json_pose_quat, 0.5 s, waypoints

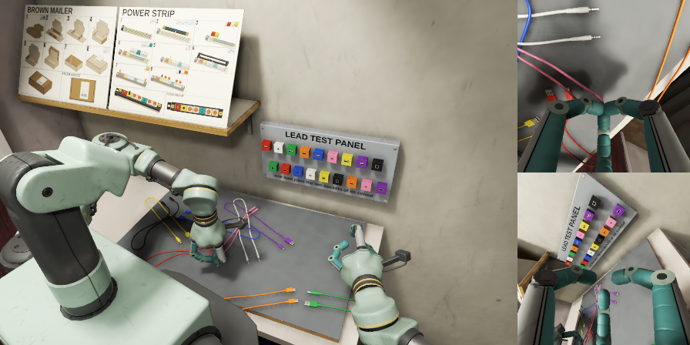R 536 -168 185, 84 53 -12, -10 -7 -99, 24, tips 0 -20 132, 17 10 132, -17 10 132. L 380 157 64, 0 0 -100, -25 -97 0, 0, tips 0 7 133, 7 -4 133, -7 -4 133. Base. Camera -73 -357 799, 66 50 -56, 57 -82 -6
{"right": {"position": [0.536, -0.168, 0.185], "rotation": [0.581, -0.655, 0.360, -0.321], "gripper": 0.024, "thumb": [0.000, -0.020, 0.132], "index": [0.017, 0.010, 0.132], "middle": [-0.017, 0.010, 0.132]}, "left": {"position": [0.380, 0.157, 0.064], "rotation": [0.001, -0.992, 0.129, -0.001], "gripper": 0.000, "thumb": [0.000, 0.007, 0.133], "index": [0.007, -0.004, 0.133], "middle": [-0.007, -0.004, 0.133]}, "base": [0.000, 0.000, 0.000]}

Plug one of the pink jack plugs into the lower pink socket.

{"right": {"thumb": [0.000, -0.019, 0.132], "index": [0.018, 0.010, 0.132], "middle": [-0.018, 0.010, 0.132]}, "left": {"position": [0.315, 0.134, 0.189], "rotation": [0.001, -0.996, 0.084, -0.002], "thumb": [0.000, -0.001, 0.127], "index": [-0.004, 0.002, 0.125], "middle": [0.004, 0.002, 0.125]}}
